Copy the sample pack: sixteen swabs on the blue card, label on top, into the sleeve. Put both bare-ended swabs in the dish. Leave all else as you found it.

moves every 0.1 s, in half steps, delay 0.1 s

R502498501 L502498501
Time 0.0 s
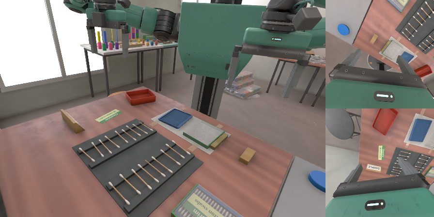C529 R459540398500600501594501465110e408497474 L558543343501600500406501535110e650499344

R503500499500504500500 L507498493
R507506497500510500460 L517500482
R511514491500520500460 L529500464
R516520487500528500460 L542498444
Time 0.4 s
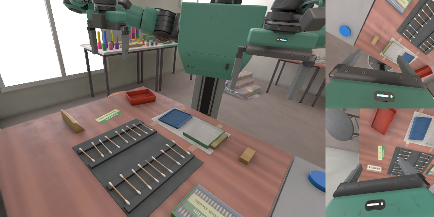C529 R459541397500600501591500459110e408497474 L560543340501600500406501535110e652499344

R518526483500534500500 L550498432
R518528483499536502460 L550498428
R515526484499536502460 L549498429
R515526484500538500460e505494474 L548498434e523504508
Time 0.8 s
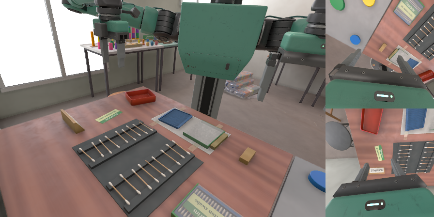C529 R463548393499600501578501437055e409497469 L571543324501600500406500535110e659502346

R518526483500538500467 L541498445e519502508
R518526483498536499500 L528498461e509502504
R517528482498536499500 L516498479
R515528484500536500500
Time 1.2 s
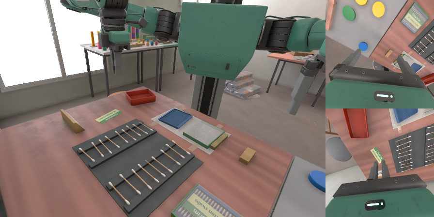C529 R466554389500600501556501417011e410497463 L579543313501600501406500535110e663503348

R515526484500536500500 L500498500
R517526482500536500500
R517528482500536500500
R517528485499536502500
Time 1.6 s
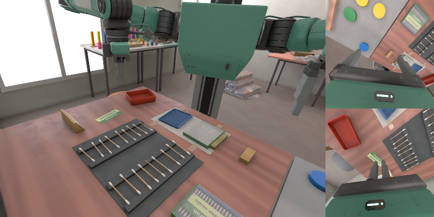C529 R470561385500600502531502405011e411497457 L579543313501600500406501535110e663503348

R517526485497536501500e509500472
R517526485498536499500e509500472
R517528482498538499500e511502469
R517528482500538500500
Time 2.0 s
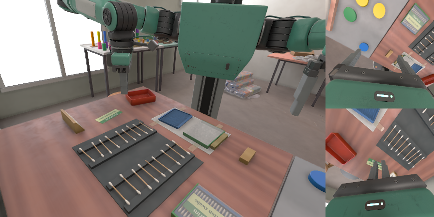C529 R473567381500600501503501400011e413498451 L579543313501600500406501535110e663503348

R517526482500536500500
R515528484500536500500
R515528484500536500500
R515528484497536501500
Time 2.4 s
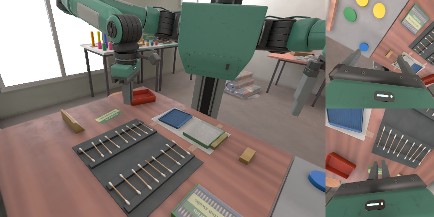C529 R477574377500600501475501403011e415499444 L579543313501600500406501535110e663503348

R517528482497536501500
R517528482500536500500
R515528484500536500500e513508470
R516528487500534500500e514504471
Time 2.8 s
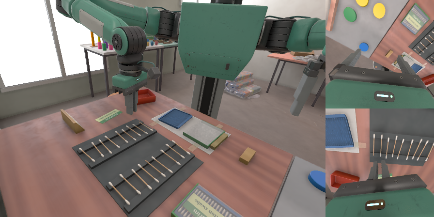C529 R480581372499600501449501414011e418501438 L579543313501600500406501535110e663503348

R512522489500528500500
R509518489498520499500
R505510496498512499500
L501498503
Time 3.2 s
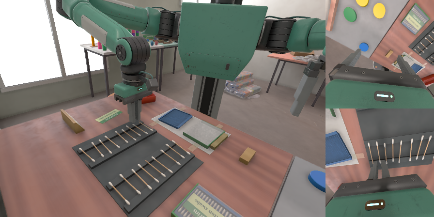C529 R483586370500600501433501426011e420502433 L579543313501600500406501535110e663503348

hold
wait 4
R501498503 L499496504
hold
hold
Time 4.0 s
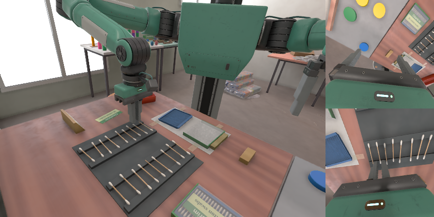C529 R483586370500600501433501426011e420503433 L579543313501600500406501535110e664503348

hold
R502510501
R500522500499500502500
R500524500
R500518500
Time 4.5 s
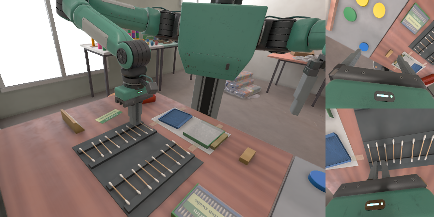C529 R483588370499600501433500426011e420504432 L579543313501600500406501535110e664503348

R502510501
hold
hold
R499498502500500500497
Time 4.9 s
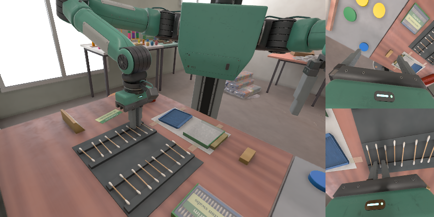C529 R483591369499600500433500426011e420505431 L579543313501600500406501535110e663503348

hold
hold
R502498501500500500497
hold
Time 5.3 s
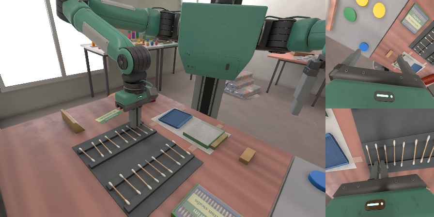C529 R483591369499600500433500426006e420505431 L579543313501600500406501535110e664503348

hold
R501496503
R504482508500498500500 L501498503
R513468513502496501509
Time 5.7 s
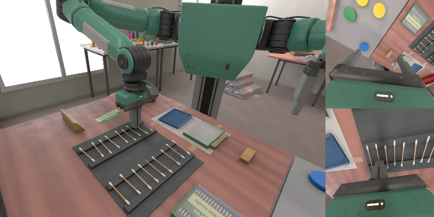C529 R483590370499600501433500426003e420505431 L579543313501600500406501535110e664503348

R537468534502496504500
R565476555502494504500e520476477
R577484565502494504500
R581494570503494502500
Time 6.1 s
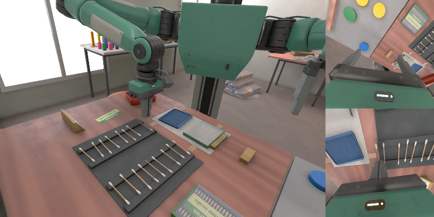C529 R493584378497600502436499423004e422501430 L579543313501600500406501535110e664503348

R581500570503494502500
R579502569503496502500
R576506567502496501500e543494449
R570512561502496501500
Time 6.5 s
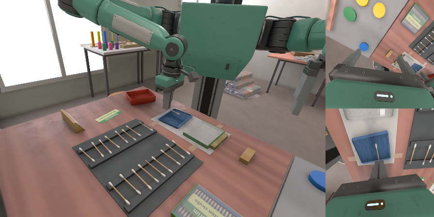C529 R511584393494600503439499421004e430499420 L579543313501600500406501535110e664503348

R553514547
R532514531
R515510517
hold
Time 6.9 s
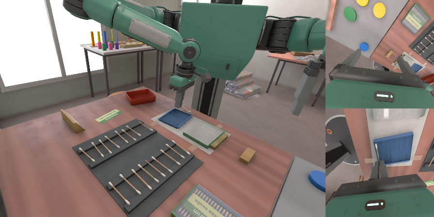C529 R521587402494600504440499420004e438499411 L579543313501600500406501535110e664503348

hold
hold
hold
R497512501500498500490
R497522501
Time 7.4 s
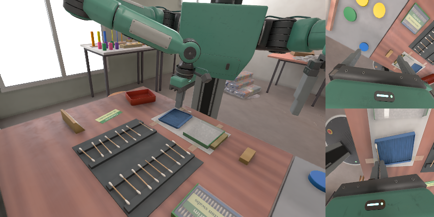C529 R521588402494600504440500420004e438500410 L579543313501600500406501535110e664503348

R497516501
R499504502500500500510
hold
hold
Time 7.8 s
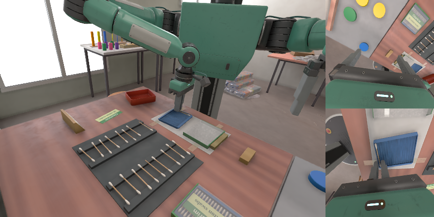C529 R521591402494600504440500420013e438502410 L579543313501600500406501535110e664503348

hold
R499496502
R498484499500502500500
R499472490498504499500
R496468462497510498500
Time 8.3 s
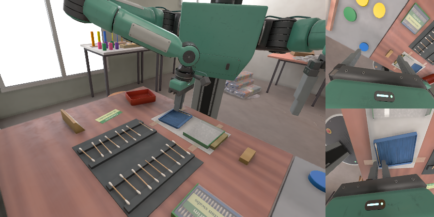C529 R521590401494600504440500420013e438501410 L579543313501600500406501535110e664503348

R492472435498514496500e493486510
R489482419498514496500e501492503
R490490414497514498500
R491496412497512498500
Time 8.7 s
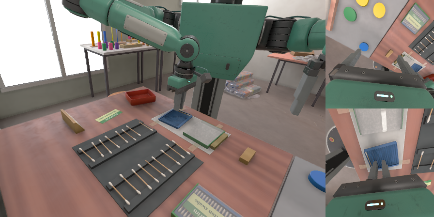C529 R520584388496600503433500426013e437498412 L579543313501600500406501535110e664503348

R491500412497510498500
R491502412497508498500
R491504412497508498500
R490510417498508499500e522512478
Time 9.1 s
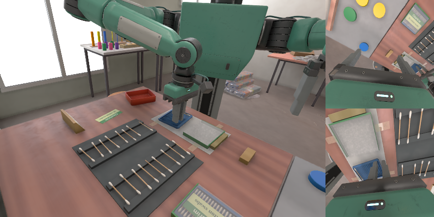C529 R517584368498600502427500431013e440501409 L579543313501600500406501535110e664503348

R492512425498506499500
R495514446496504499500
R497516469
R497518486
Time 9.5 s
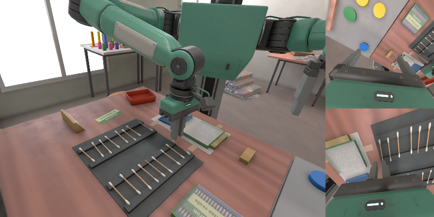C529 R516587352499600501424500435013e444504404 L579543313501600500406501535110e664503348

R499516497
R501508503500500500500
hold
hold
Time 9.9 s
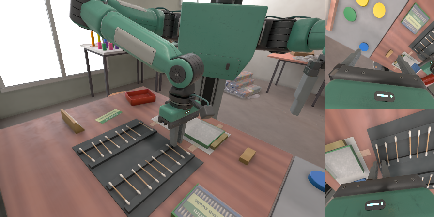C529 R516591350499600500424499435013e445506403 L579543313501600500406501535110e664503348

R498500503
R496502502499502497500
hold
hold
R501498503500500500497
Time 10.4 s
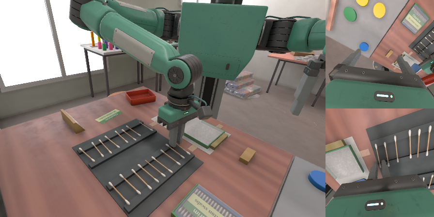C529 R515591350500600500423500436013e444507404 L579543313501600500406501535110e664503348

hold
R499498502500500500497
hold
R498498503500500500497
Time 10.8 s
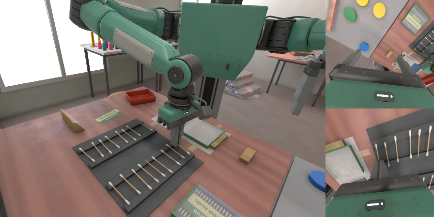C529 R515591350500600500423500436005e444507404 L579543313501600500406501535110e664503348

hold
R501496503
R502482508499496502500
R501468520501492503500
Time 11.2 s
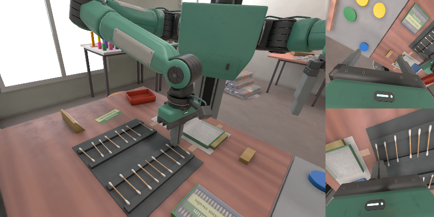C529 R515591350500600501423500436003e444507404 L579543313501600500406501535110e664503348

R504466553503488502509
R506474585505484503500
R508484604504484505500
R511494608502486504500e482482520
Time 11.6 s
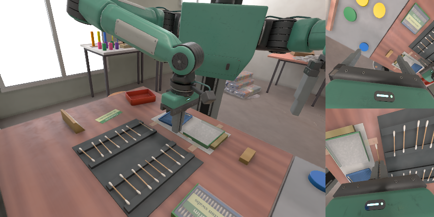C529 R516585361498600502430500429004e442502407 L579543313501600500406501535110e664503348

R509500609503488502509e486486517
R511504608503490502500e486492514
R509510602503492502500e493502507
R508516596503492502500e496508502
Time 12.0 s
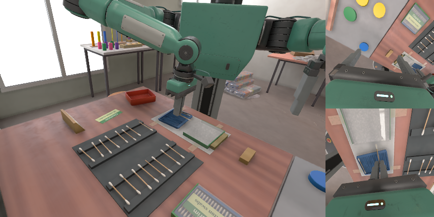C529 R519584384495600503437499423004e438499411 L579543313501600500406501535110e664503348

R506520571e498510499
R505520544503496499500
R502520523
R500518507
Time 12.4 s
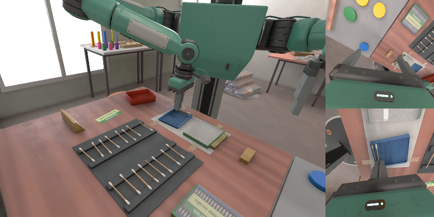C529 R520588400494600504440500420004e438500411 L579543313501600500406501535110e664503348

hold
hold
R501498503
hold
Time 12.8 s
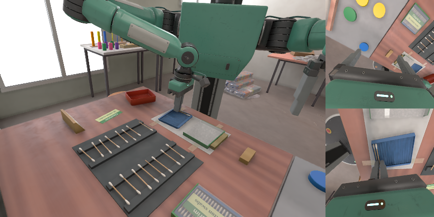C529 R520591400494600505441501420004e438502410 L579543313501600500406501535110e664503348

R499500502500500500510
R499500502500500500508
hold
hold
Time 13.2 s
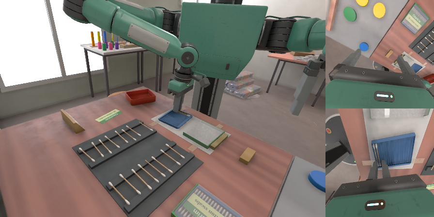C529 R520591400494600505441501420012e438502410 L579543313501600500406501535110e664503348

R499496502
R497484498498502499500
R488470492
R468468476497504498500
